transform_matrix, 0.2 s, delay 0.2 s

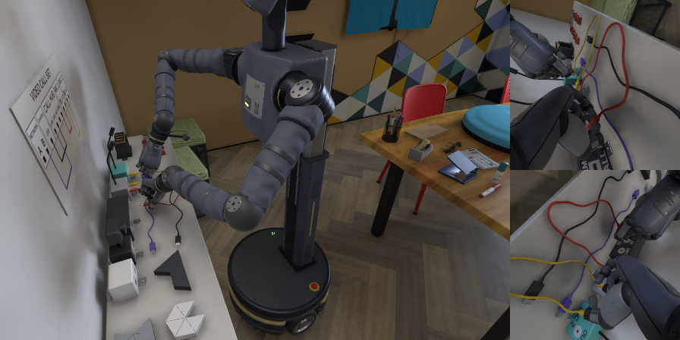R 487 -238 66, 45 -48 -75, 32 87 -37, 11, tips 17 28 107, 17 66 108, 7 44 74, -10 40 66, -21 39 59. L 519 -69 31, 60 -6 -80, 10 100 0, 1, tips 17 -35 107, 18 -57 108, 7 -45 63, -10 -43 55, -22 -42 50. Base. Camera 523 799 710, -37 -74 -57, -89 46 -2
right matrix: -0.834 0.321 0.448 0.487 0.077 0.872 -0.483 -0.238 -0.546 -0.368 -0.752 0.066; gripper: 0.011; thumb: 0.017 0.028 0.107; index: 0.017 0.066 0.108; middle: 0.007 0.044 0.074; ring: -0.010 0.040 0.066; little: -0.021 0.039 0.059
left matrix: -0.794 0.096 0.600 0.519 0.076 0.995 -0.059 -0.069 -0.603 -0.001 -0.798 0.031; gripper: 0.001; thumb: 0.017 -0.035 0.107; index: 0.018 -0.057 0.108; middle: 0.007 -0.045 0.063; ring: -0.010 -0.043 0.055; little: -0.022 -0.042 0.050
base: 0.000 0.000 0.000

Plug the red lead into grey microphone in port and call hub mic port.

right matrix: -0.809 0.466 0.358 0.462 0.217 0.803 -0.555 -0.275 -0.546 -0.371 -0.751 0.077; thumb: 0.017 0.029 0.107; index: 0.017 0.065 0.108; little: -0.021 0.040 0.059
left matrix: -0.794 0.096 0.600 0.539 0.076 0.995 -0.059 -0.099 -0.603 -0.001 -0.798 0.030; gripper: 0.000; thumb: 0.018 -0.042 0.103; index: 0.019 -0.051 0.104; ring: -0.010 -0.042 0.056
